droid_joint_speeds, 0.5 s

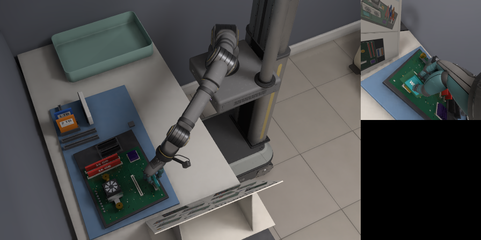R joints -61 60 -34 56 4 41 45, 545 399 86, 0 0 -100, 100 5 0, 5, tips 13 29 104, 19 48 105, 5 46 105. Torso joints 516. Base. Camera 723 1065 1398, -23 -54 -81, -91 42 -2

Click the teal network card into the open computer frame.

[-0.31, -0.06, -0.26, 0.46, -0.16, -0.53, 0.18, 1.00, 0.000, 0.000, 0.000, 0.000, 0.002, 0.000, -0.002, -0.001, -0.003, 0.000, 0.000, 0.000, 0.000]
